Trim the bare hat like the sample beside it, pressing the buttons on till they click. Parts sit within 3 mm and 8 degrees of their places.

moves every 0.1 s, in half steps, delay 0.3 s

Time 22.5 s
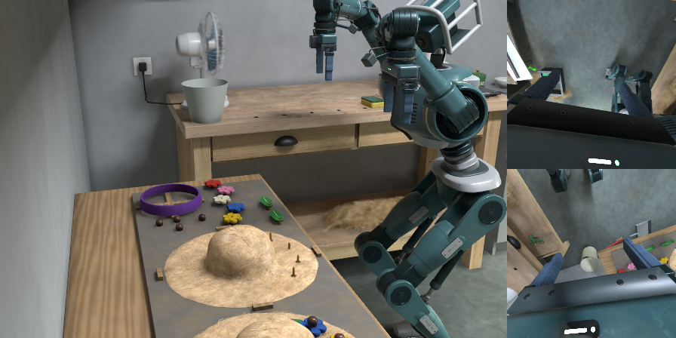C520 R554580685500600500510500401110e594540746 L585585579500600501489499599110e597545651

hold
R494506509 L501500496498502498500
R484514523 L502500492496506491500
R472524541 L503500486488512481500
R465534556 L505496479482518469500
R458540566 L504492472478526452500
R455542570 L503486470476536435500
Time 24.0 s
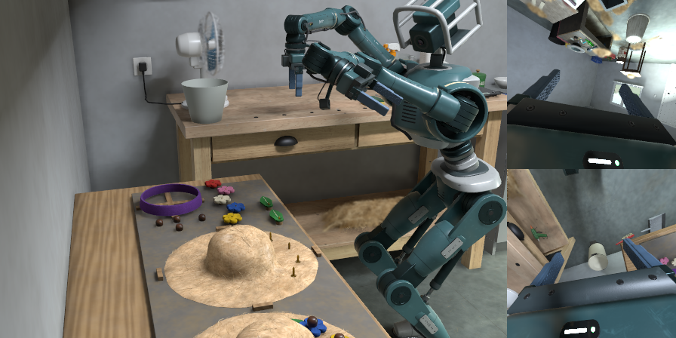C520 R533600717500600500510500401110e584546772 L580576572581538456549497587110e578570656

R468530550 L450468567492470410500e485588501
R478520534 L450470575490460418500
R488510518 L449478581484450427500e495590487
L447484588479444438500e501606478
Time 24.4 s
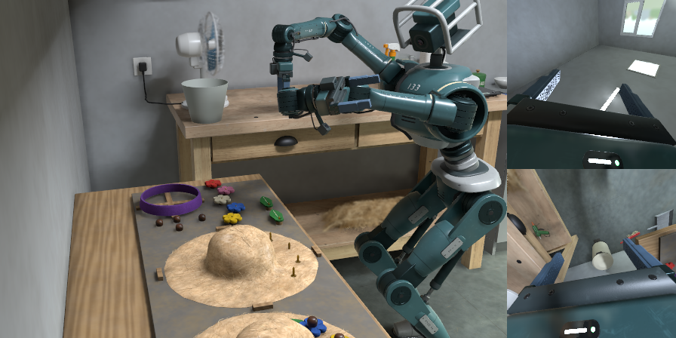C520 R524609731500600500510500401110e578554782 L570568583589474462529469590110e572590658

R500500502 L448492593475438449500e508610467
R500498500 L449498597470436460500e514600456
L451508598463434475500e519582443
L451516598458434486500e521566435
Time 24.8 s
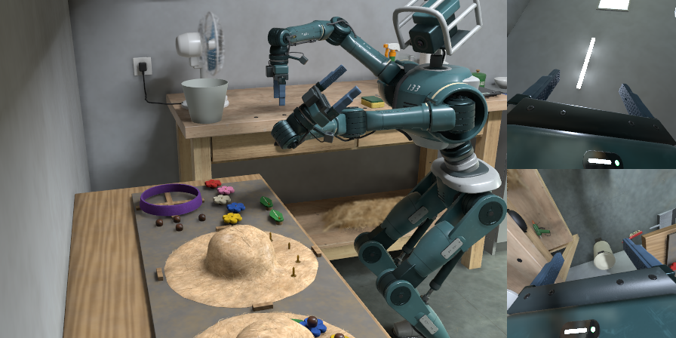C520 R522611735500600500510500401110e578557785 L559564601571430499479477595110e571609656

L456522595453434500500e523550425
L461526592448436511500e525534419
L464532588446442522500e523516415
L467538583441448532500e522498415
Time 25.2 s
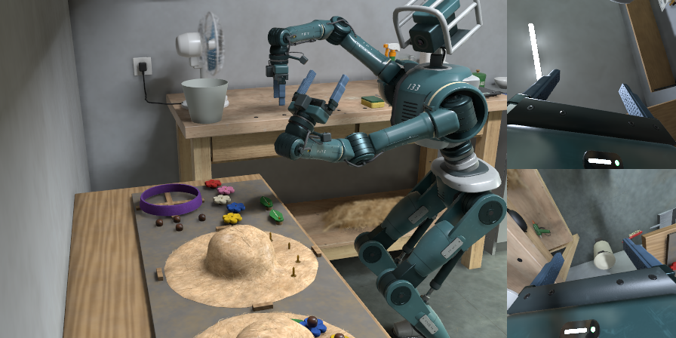C520 R522611735500600500510500401110e577556785 L548566622548426548435507576110e575627645

L471544575439456543500e521480417
L474546568437464551500e518464422
L475550564436476557500e514450431
L476552560434486563500e512440439
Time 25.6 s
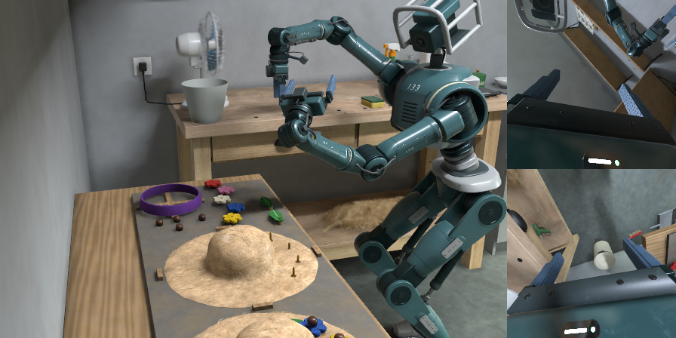C520 R522611735500600500510500401110e578556785 L540575640530462587409515538110e580632628

L479554555433498567500e507430452
L484556552433510571500e505422462
L486554552433522569500e499412475
L486556550432534566500e499406487
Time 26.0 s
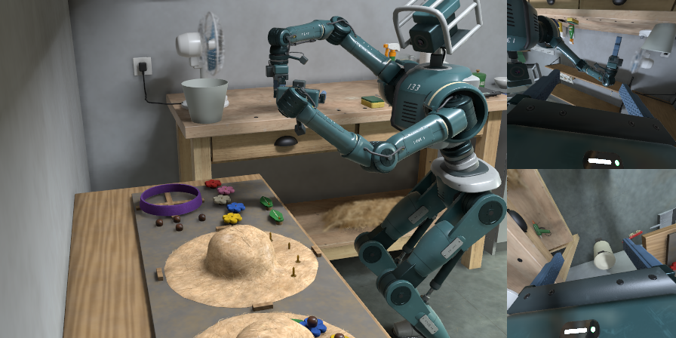C520 R522611735500600500510500401110e577556785 L535587653521517596404488523110e583623614

L487554546430546564500e497402505
L490554543431554560500e491400521
L492548535433560550500e495408532
L493542523435560541500e497414538
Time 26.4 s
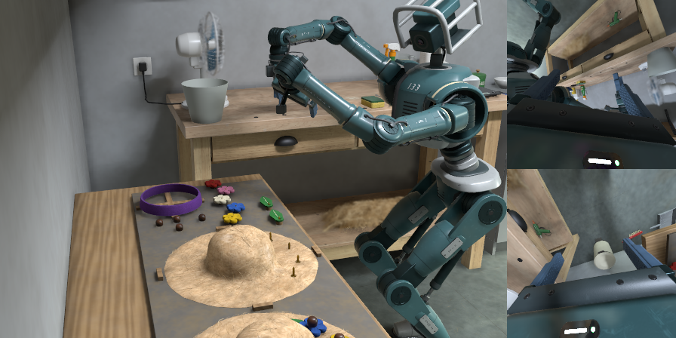C520 R522611735500600500510500401110e577556785 L532599664516569570424463554110e583605609

L491530512443552532500e497432540
L493520505454542522500e500446535
L494514499468530515500e498462526
L497506497479520510500e501478515
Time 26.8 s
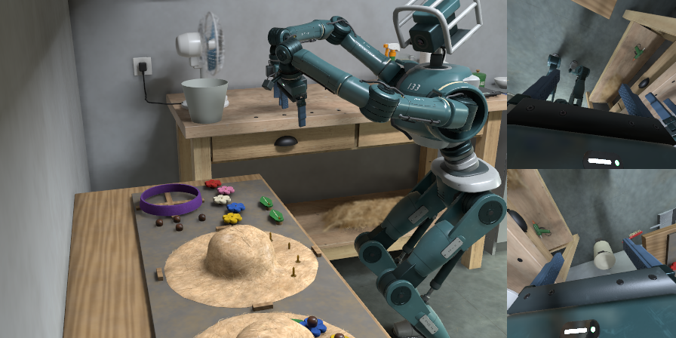C520 R522611735500600500510500401110e577556785 L530608670507597523468480593110e582585615

L498502498489510504500
L500502500496504501500
hold
L500500500
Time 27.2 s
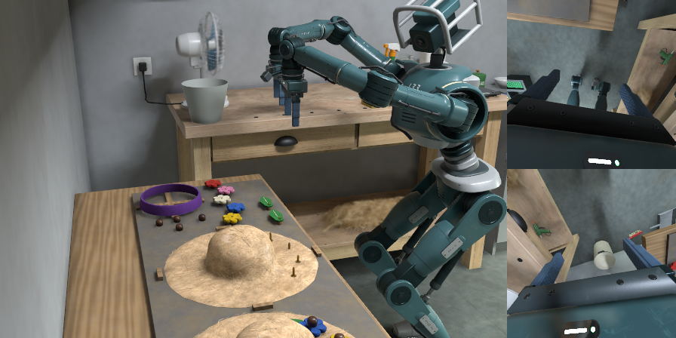C520 R522611735500600500510500401110e577556785 L529611670500600501489499599110e582577621

hold
B501501500
B504504500
B508508500
B511512500
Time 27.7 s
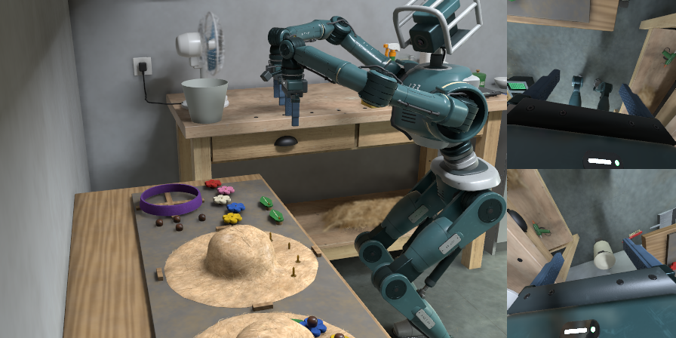C520 R522611735500600500510500401110e577556784 L528611670500600500490500599110e582577621

B515516500
B519520500
B522524501
B525527501
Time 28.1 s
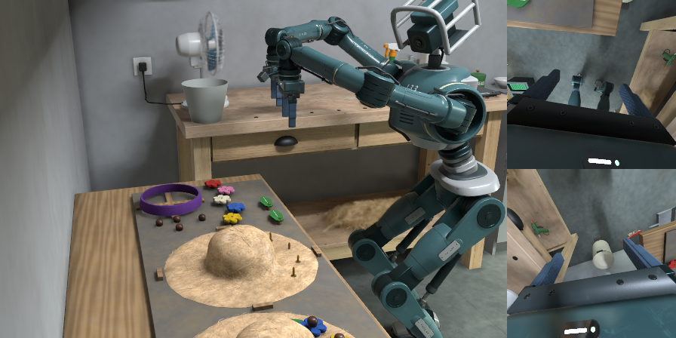C520 R519611731500600500510500401110e575556781 L525611666500600500490500599110e579577618

B528529501
B530532500
B532534500
B534536500
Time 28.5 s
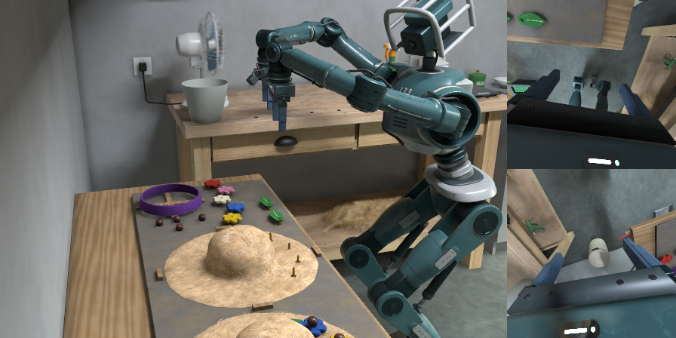C520 R510611719500600500510500401110e567556771 L517611654500600500489500599110e572577607

B535538501
B536539501
B537539501
B537539500
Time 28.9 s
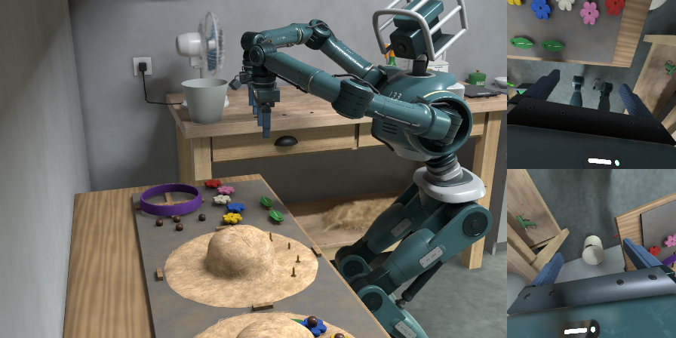C520 R498611703500600500510500401110e555556755 L505611638500600500489500599110e560577592

B537539500
B536538501
L500500500 B535537501
B533536501
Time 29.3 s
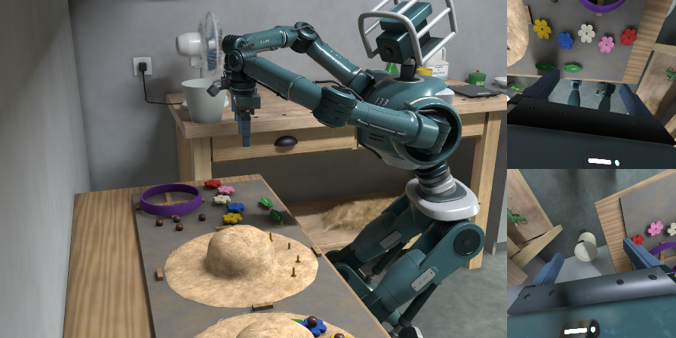C520 R484611684500600500511500401110e541556736 L491611619500600500489500599110e546577573

B531534500
B529531500
B527528500
B524525501
